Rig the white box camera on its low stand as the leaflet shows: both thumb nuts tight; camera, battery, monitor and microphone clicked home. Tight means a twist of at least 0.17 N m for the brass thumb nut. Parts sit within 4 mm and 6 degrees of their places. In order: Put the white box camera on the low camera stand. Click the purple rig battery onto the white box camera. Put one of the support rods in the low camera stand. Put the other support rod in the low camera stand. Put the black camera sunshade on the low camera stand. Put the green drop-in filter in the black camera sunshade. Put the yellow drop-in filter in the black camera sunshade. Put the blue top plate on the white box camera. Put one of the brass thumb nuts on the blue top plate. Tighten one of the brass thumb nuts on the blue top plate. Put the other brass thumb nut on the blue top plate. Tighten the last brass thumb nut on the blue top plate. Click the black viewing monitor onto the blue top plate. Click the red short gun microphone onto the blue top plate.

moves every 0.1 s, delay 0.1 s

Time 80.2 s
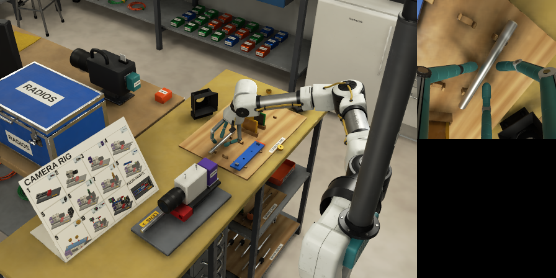C540 R517818630473594520424466555035t500476699i521512699m479512699e616726573

Rt500502500i498499500m502499500
Rt500508500i493496500m507496500
Rt500505500i492495500m509495500
Rt500505500i496497500m504498500
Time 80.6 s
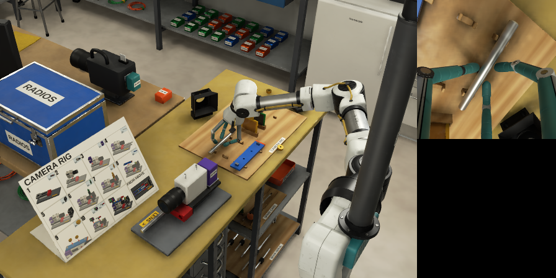C540 R517819630473594520424466555022t500482699i515509699m485509700e616726573

Rt500502499m501499499
Rt500506498i495497497m505497497
Rt500508497i491495496m509494496
R500496498
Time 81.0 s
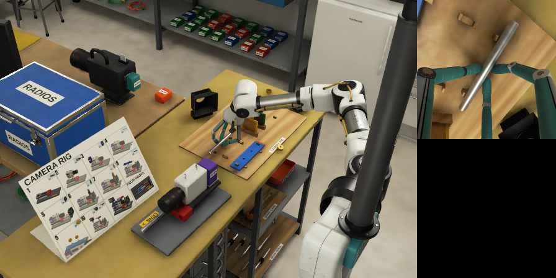C540 R517819630473594520424466555015t500484699i510508698m490508698e616726573

R500494498t500508498i495495498
R500490498i498495499m503495499
R501486498e501495500
R501481498i499495499m502495499e501492500
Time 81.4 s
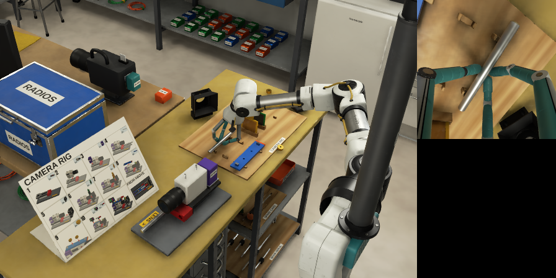C540 R517817630473594520424466555012t500484699i508507697m492507697e616726573

R501478498
R500479499
R500484498i497496499m503496499
R500489499
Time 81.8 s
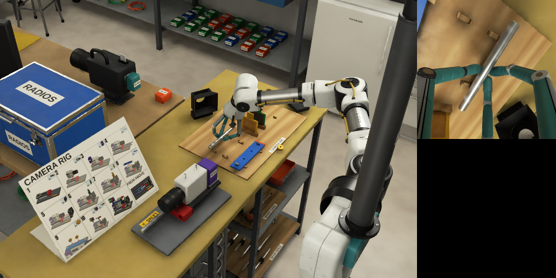C540 R517811630473594520424466555012t500484699i508507697m492507697e617723573

hold
hold
hold
hold
R500492498
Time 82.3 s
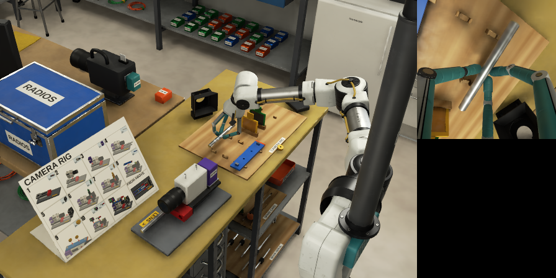C540 R517810630473594520424466555012t500484699i508508697m492508698e617723573

R500484498
R500470497
R499459494
R496453486502501502500
